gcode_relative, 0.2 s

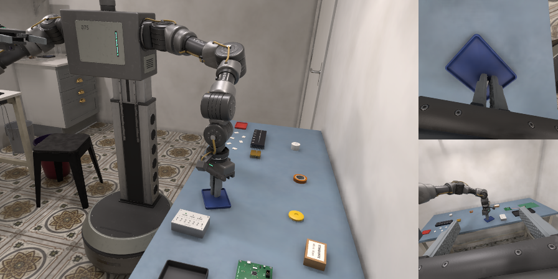R 436 -72 439, 16 98 -7, 98 -15 11, 110. L 487 592 17, 0 1 -100, -56 -83 0, 7. Camera 1260 738 549, -89 -20 -40, -24 97 4

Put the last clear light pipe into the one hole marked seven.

T2 G91 G1 X-0.1 Y0.1 Z-0.7 A0.0 B0.0 C0.0 S8.6
